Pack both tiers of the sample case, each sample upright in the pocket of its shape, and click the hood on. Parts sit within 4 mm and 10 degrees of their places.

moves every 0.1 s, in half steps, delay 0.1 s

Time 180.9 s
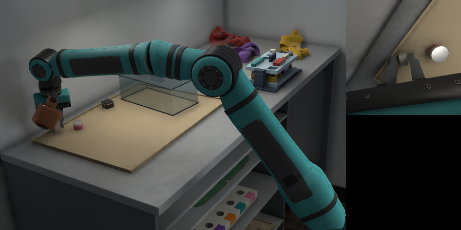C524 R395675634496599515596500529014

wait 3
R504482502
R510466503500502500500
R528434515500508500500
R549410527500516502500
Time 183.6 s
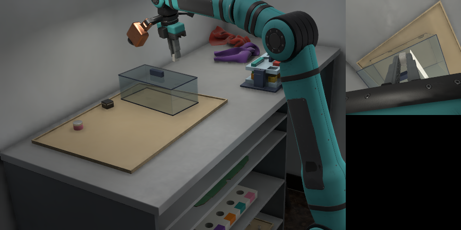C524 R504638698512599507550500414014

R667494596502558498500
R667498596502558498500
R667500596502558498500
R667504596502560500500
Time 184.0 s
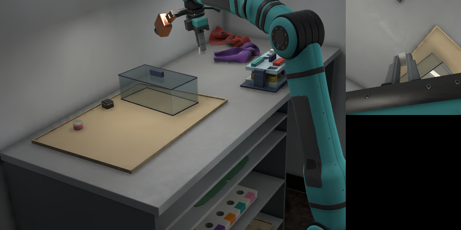C524 R528637713514599503522500402014

R665506597500560500500
R665508595500558500500
R665510595500558498500
R665514597502558498500
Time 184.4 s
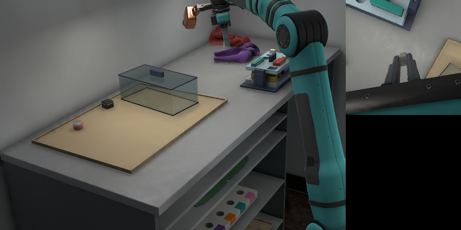C524 R553639727514599498491499400014

R665518597502558498500
R661524595502556498500
R650530588500552498500
R633536578500548498500
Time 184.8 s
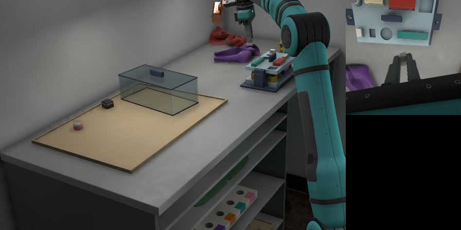C524 R577642742513599494462500408014

R601538559500536498500
R569536539502524500500
R538524520502512500500
hold
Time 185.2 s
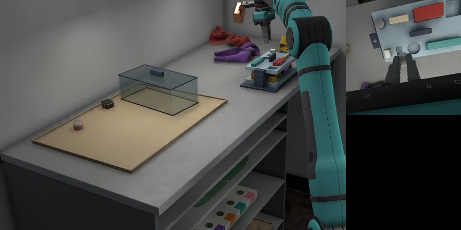C524 R592647750512599491446499416014

hold
hold
hold
hold
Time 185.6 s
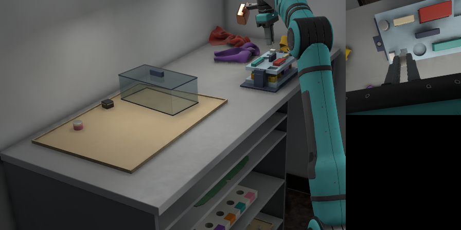C524 R594649751512599492444500417014

hold
hold
R500496496
R497496494
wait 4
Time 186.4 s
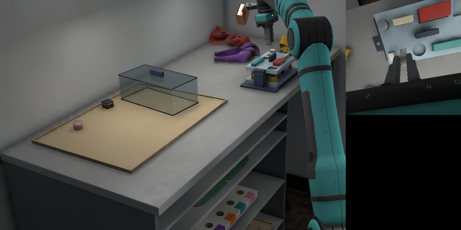C524 R594649751512599492444500417014

R502520498
R502540498
R502552498
R502548498
R502538498
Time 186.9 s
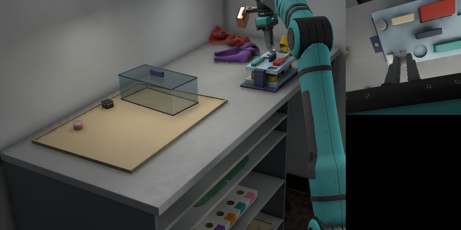C524 R594654751512599492444500417014

R502528498
hold
R500508498
hold
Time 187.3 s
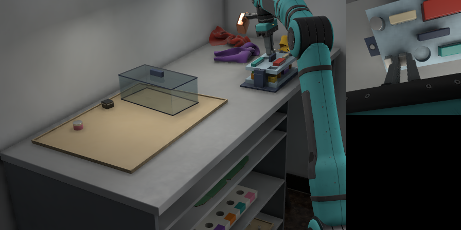C524 R594659751512599492444500417014

R500498496
hold
hold
R502496498500500500510
R502496498500500500506
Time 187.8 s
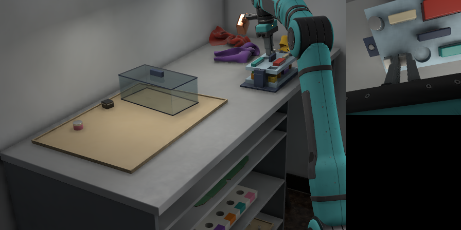C524 R594659751512599492444500417014

hold
hold
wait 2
R500484498
R500468496
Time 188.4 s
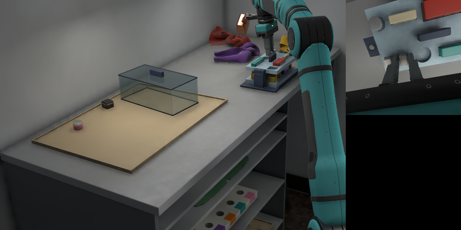C524 R594659751512599492444500417020

R495442494500502500500
R485424490500506500532
R455412477502514502500
R419414463502526504500
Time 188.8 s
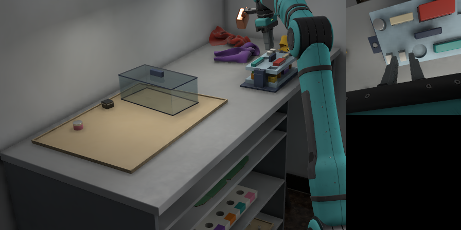C524 R593652751512599491443500418034

R381424445505536506500
R356436433505546506500
R341450427507550505500
R335460424507552505500
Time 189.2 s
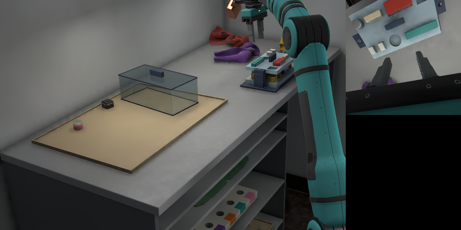C524 R573640742508599492426500432052

R331470424507552505500
R331474422507554507500
R331482424507554505500
R331484422509554505500
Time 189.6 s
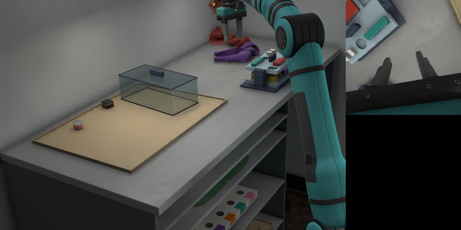C524 R551637733504600494412501452052

R331488422509554505500
R329492422509554505500
R329494422510554503500
R331498424510554503500
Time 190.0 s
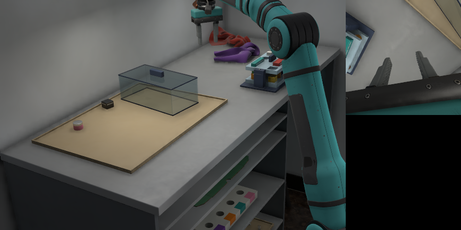C524 R522635721501600498402500482052

R331504424510554501500
R333508424508554501500
R333510424508554501500
R333514424508554501500
